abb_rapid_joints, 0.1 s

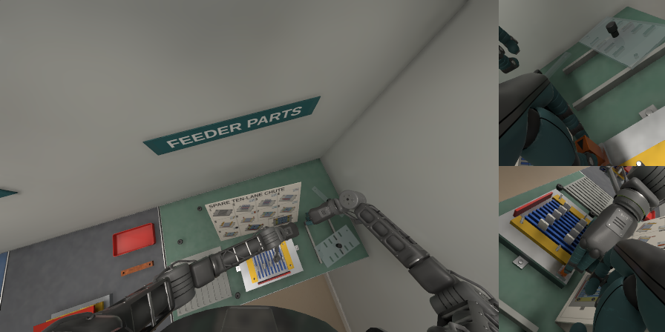R joints -5 52 -32 92 85 -68 -106, 280 -300 137, 0 0 -100, -38 92 0, 21, tips 17 21 106, 17 72 107, 6 44 74, -10 41 66. L joints 4 -1 -69 67 10 -30 -8, 217 -192 62, 1 -4 -100, -31 95 -4, 6, tips 15 -32 124, 16 -60 126, 6 -45 63, -10 -43 56. Torso joints 734. Base. Head 0 69. Camera 216 0 992, 36 0 -93, 0 -100 0
T_ROB_R: MoveAbsJ [-4.8,51.7,-31.8,92.4,84.6,-67.9,-106.0], vmax, fine, tool0;
T_ROB_R: g_MoveTo 21.5;
T_ROB_R: Set_thumb [16.8,21.4,106.1];
T_ROB_R: Set_index [16.9,72.1,107.4];
T_ROB_R: Set_middle [6.2,43.6,74.0];
T_ROB_R: Set_ring [-10.2,40.6,65.9];
T_ROB_L: MoveAbsJ [4.2,-1.0,-69.1,66.9,9.5,-30.1,-7.8], vmax, fine, tool0;
T_ROB_L: g_MoveTo 5.6;
T_ROB_L: Set_thumb [15.3,-31.8,124.3];
T_ROB_L: Set_index [15.6,-60.2,125.9];
T_ROB_L: Set_middle [6.5,-44.6,63.4];
T_ROB_L: Set_ring [-10.1,-42.7,55.7];
Set_torso [733.8];
Set_base [0.0,0.0,0.0];
Set_head [0.0,68.8];

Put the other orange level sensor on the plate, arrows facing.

T_ROB_R: g_MoveTo 21.4;
T_ROB_R: Set_thumb [16.7,21.5,106.0];
T_ROB_R: Set_middle [6.2,43.7,74.1];
T_ROB_R: Set_ring [-10.2,40.7,65.1];
T_ROB_L: g_MoveTo 8.8;
T_ROB_L: Set_thumb [15.3,-28.8,124.3];
T_ROB_L: Set_index [15.6,-63.2,125.9];
T_ROB_L: Set_middle [6.4,-44.6,63.2];
T_ROB_L: Set_ring [-10.1,-41.2,55.7];
Set_base [0.0,-0.1,0.0];
Set_head [0.1,68.6];
